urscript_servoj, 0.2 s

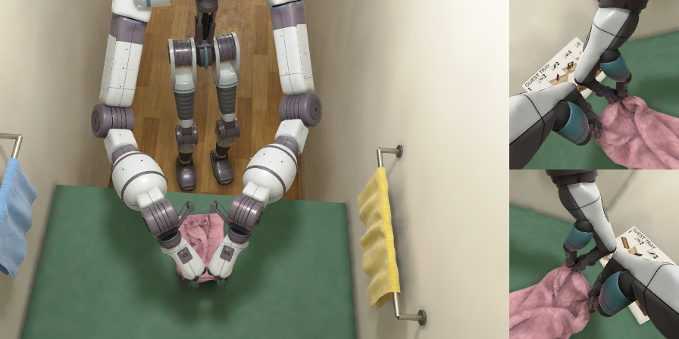R joints 40 21 -18 85 32 -69 -9, 807 -210 928, 9 -3 -100, 91 41 7, 0, tips 19 45 153, 27 61 154, 6 63 153. L joints 56 6 -48 70 30 -61 6, 823 -120 929, 10 1 -100, -80 59 -7, 0, tips 20 -46 154, 30 -61 155, 5 -60 154. Torso joints 568. Base. Camera 1182 -267 2385, -42 20 -88, 24 97 11
servoj([0.6917, 0.3652, -0.3219, 1.4769, 0.5520, -1.2013, -0.1600]) # right
rq_move(255) # right
set_thumb([0.019, 0.045, 0.153]) # right
set_index([0.027, 0.061, 0.154]) # right
set_middle([0.006, 0.063, 0.153]) # right
servoj([0.9691, 0.1103, -0.8332, 1.2200, 0.5321, -1.0627, 0.0960]) # left
rq_move(255) # left
set_thumb([0.020, -0.046, 0.154]) # left
set_index([0.030, -0.061, 0.155]) # left
set_middle([0.005, -0.060, 0.154]) # left
set_torso([0.568])
set_base([0.000, 0.000, 0.0000])

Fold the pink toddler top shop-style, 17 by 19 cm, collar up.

servoj([0.6714, 0.3752, -0.3184, 1.5218, 0.5428, -1.2058, -0.1475]) # right
set_thumb([0.025, 0.072, 0.143]) # right
set_index([0.029, 0.043, 0.146]) # right
set_middle([0.007, 0.057, 0.150]) # right
servoj([0.9543, 0.1264, -0.8331, 1.2731, 0.5142, -1.0757, 0.1158]) # left
set_thumb([0.024, -0.075, 0.143]) # left
set_index([0.028, -0.043, 0.147]) # left
set_middle([0.006, -0.052, 0.150]) # left
